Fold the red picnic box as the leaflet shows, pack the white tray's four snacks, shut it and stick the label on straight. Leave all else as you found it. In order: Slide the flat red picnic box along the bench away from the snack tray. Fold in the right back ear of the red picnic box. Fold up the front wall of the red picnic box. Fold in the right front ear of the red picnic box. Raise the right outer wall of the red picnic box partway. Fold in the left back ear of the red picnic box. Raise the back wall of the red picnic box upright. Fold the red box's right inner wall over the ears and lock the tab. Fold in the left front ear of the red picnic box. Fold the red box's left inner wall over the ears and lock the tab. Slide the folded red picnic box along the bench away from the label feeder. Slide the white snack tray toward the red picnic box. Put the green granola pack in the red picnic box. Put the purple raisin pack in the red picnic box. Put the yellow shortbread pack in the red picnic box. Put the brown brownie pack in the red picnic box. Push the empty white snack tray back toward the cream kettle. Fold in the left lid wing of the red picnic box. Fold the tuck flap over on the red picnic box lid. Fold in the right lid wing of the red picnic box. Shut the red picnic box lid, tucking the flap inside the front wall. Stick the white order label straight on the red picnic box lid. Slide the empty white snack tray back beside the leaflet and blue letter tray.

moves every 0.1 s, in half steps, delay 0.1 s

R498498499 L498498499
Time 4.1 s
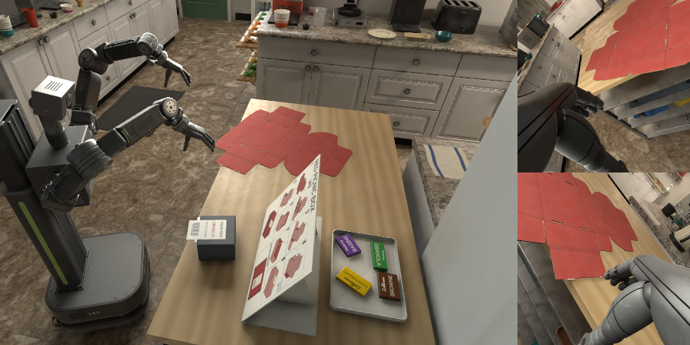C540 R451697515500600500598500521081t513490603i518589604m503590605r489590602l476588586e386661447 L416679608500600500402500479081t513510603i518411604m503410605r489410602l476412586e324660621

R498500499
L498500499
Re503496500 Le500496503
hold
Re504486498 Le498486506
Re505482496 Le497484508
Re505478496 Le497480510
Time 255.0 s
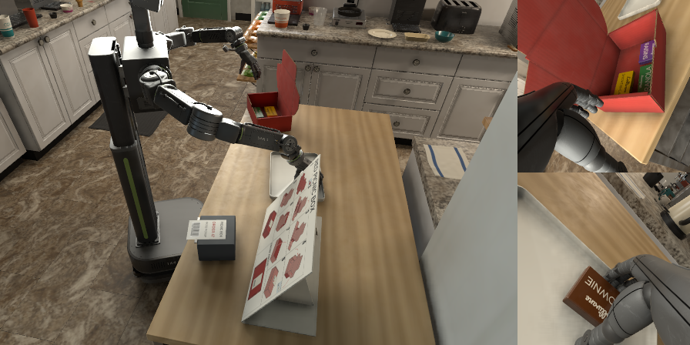C540 R553723502500600500600500499072t512497605i518582606m503582605r489582602l477579590e464649482 L493691667500600500419500558081t512511603i518411604m504411605r489410602l477412586e409662714

Rt500504500i500498500m500498500
Rt500509501i500495501m500496500
Rt500511501i500494501
R499500502t500509500i500495500m500495500r500494500l500497501
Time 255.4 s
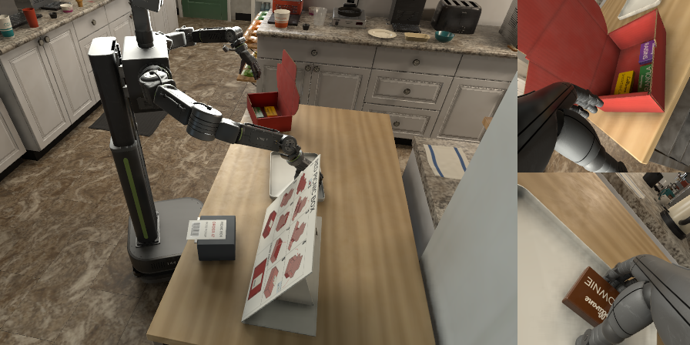C540 R553723502500600500600500499066t512501605i518579606m504581605r489582602l477580590e464649482 L493691667500600500419500558081t512511603i518411604m504411605r489410602l477412586e409662714

R503500502t501508500i500496500r500493500
R507502500t501507500i500496500m500497500r500493500l500497501
R508502499t501507500i500496500m500496500r500495500l499498500
R506502499t500507499r500496500l499499500
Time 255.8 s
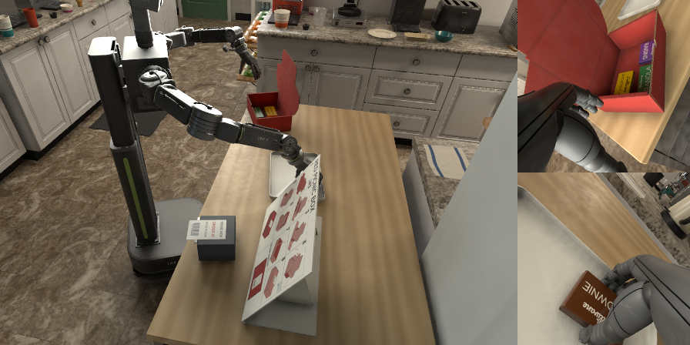C540 R554723502500600500600500499055t513507606i518573606m504576605r489574602l478574592e464649482 L493691667500600500419500558081t512511603i518411604m504411605r489410602l477412586e410662714

R503502500t500507499i500497499m500497500l499500500
Rt500508499i500496499m500497500l499500499
Rt500510499i500494500m500495500l499498499
R500492500t500511499i500493500l499498499
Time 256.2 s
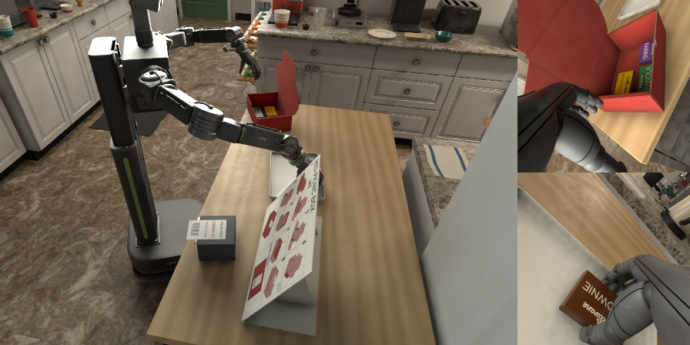C540 R555723502500600500600500499052t513508605i518572605m504573605r489573602l478570593e465649483 L493691667500600500419500558081t512511603i518411604m504411605r489410602l477412586e410662714

R500478500t500511499m500495500l500498499e500486500 Le503498500
R495452506t500511499i500493500r500498500l500499499
R490424517
R479416542500498500500
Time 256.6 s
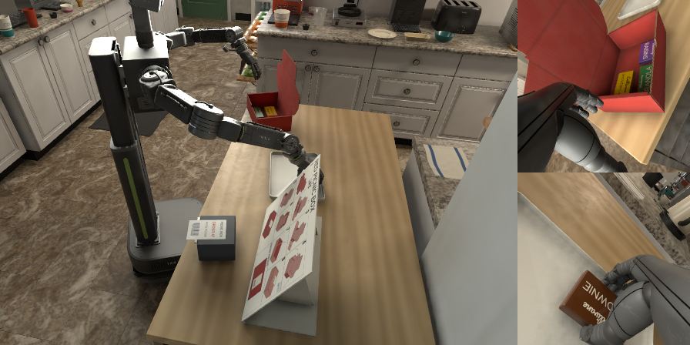C540 R555719503500600500600500499051t513508605i518571606m504572605r489572602l477567592e463647481 L493691667500600500419500558081t512511603i518411604m504411605r489410602l477412586e409662714

R469426574501496498500
R462444601500494497500
R455456616500494497500e504478505
R452462621500492497500
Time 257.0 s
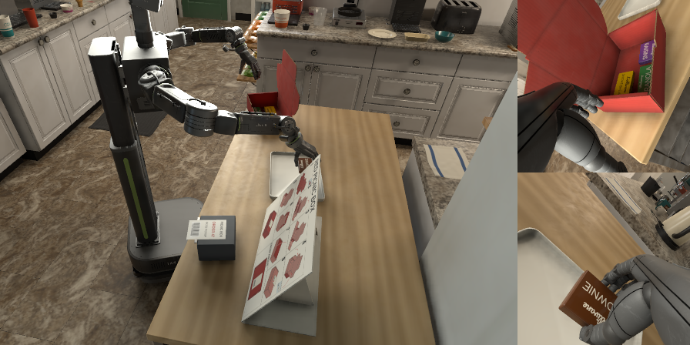C540 R551708512501600500600499501051t513508605i518571606m504572605r489572602l477567592e461644480 L493691667500600500419500558081t512511603i518411604m504411605r489410602l477412586e409661714

R448464620501490498500
R442466618502488497500
R435466616501486496500
R431466613501486496500
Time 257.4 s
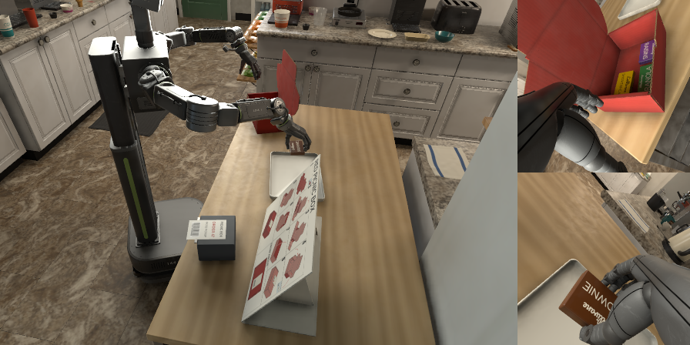C540 R541701535503600500600497507051t513508605i518571606m504572605r489572602l477567592e463641482 L493691667500600500419500558081t512511603i518411604m504411605r489410602l477412586e409661714

R426466609501488496500e521482522
R429468609502490497500e526474529
R437474615502492497500
R452482621501492498500
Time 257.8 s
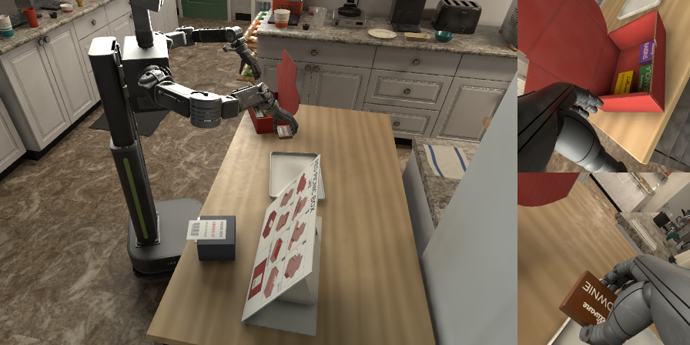C540 R531697551506600501599494513051t513508605i518571606m504572605r489572602l477567592e466639484 L493691667500600500419500558081t512511603i518411604m504411605r489410602l477412586e409661714

R466492629501494498500
R479498631501494498500e567478598
R488502632501494498500
R493504633501494498500
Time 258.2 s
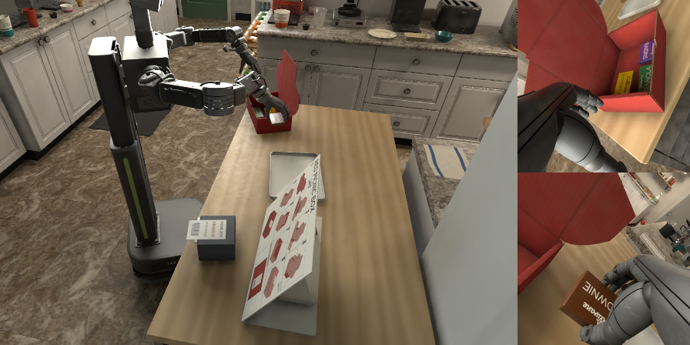C540 R525695572507600501598493516051t513508605i518571606m504572605r489572602l477567592e475635497 L493691667500600500419500558081t512511603i518411604m504411605r489410602l477412586e409661714

R494504634
R495510632501496498500e546500624
R498518629501494498500
R503542608
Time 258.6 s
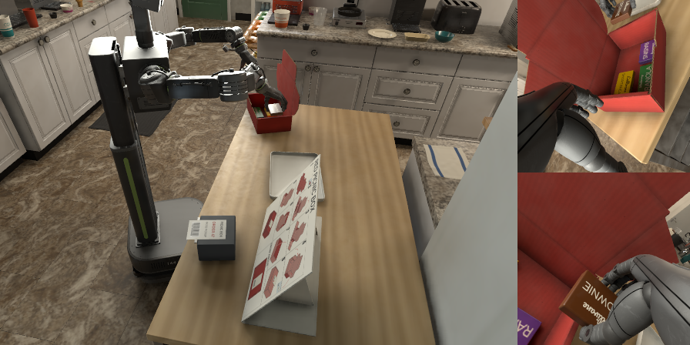C540 R524696594507600501598492519051t513508605i518571606m504572605r489572602l477567592e485634516 L493691667500600500419500558081t512511603i518411604m504411605r489410602l477412586e409661714

R509574576
R515602541501498498500e516564556
R518616516e511570543
R515606503e507564527
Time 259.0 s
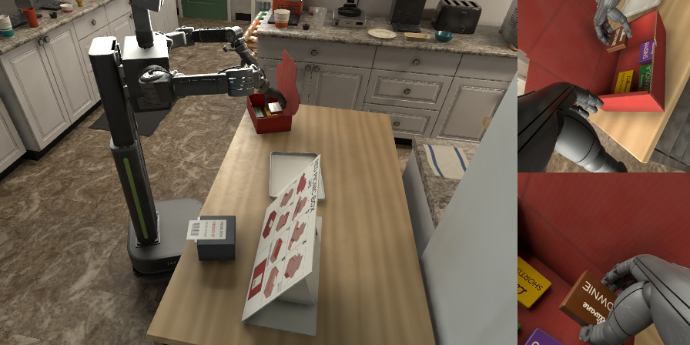C540 R526706610508600501597492521051t513508605i518571606m504572605r489572602l477567592e489640532 L493691667500600500419500558081t512511603i518411604m504411605r489410602l477412586e409661714

R510584497e504552518 Le505508496
R502554497
hold
hold
